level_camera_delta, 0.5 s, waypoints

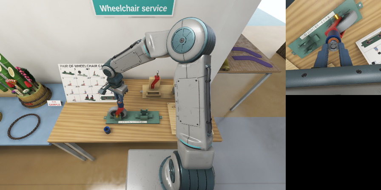R -138 577 441, 0 100 0, -87 0 50, 21. Base. Head 0 51. Camera 800, 0 78 63, 100 0 0

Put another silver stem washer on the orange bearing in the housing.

R500516500500500500479 B500500500
